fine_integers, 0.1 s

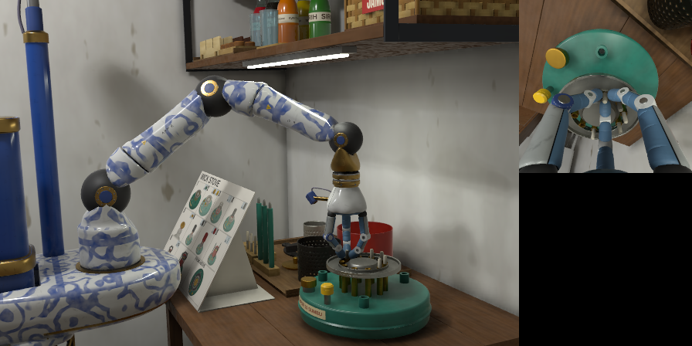R 539 -276 137, 0 -1 -100, 100 3 0, 10, tips 0 -14 145, 11 6 146, -11 6 146. Base. Camera -107 -1376 500, 37 92 -14, 93 -38 -3
53888,-27565,13665,21886,22449,-73,951,0,-1366,14547,1065,626,14571,-1075,586,14593,0,0,0

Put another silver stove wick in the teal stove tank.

53914,-27517,14389,21885,22449,-73,1902,0,-1796,14605,1505,892,14630,-1593,841,14657,2,1,1
